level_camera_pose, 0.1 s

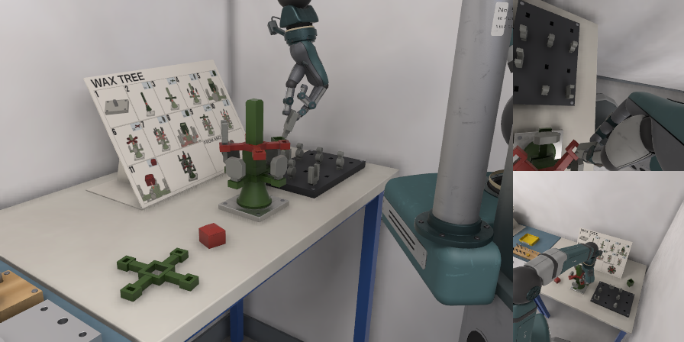R 76 215 967, -45 85 -27, 87 49 9, 0, tips 15 37 125, 16 60 126, 6 44 66. Base. Camera 1220, 0 34 94, 100 -1 0
R519554492455585473587549509000t500500500i500500500m500500500 B500500500

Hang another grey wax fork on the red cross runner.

R519555492454585474587549508000t501508498i501492498
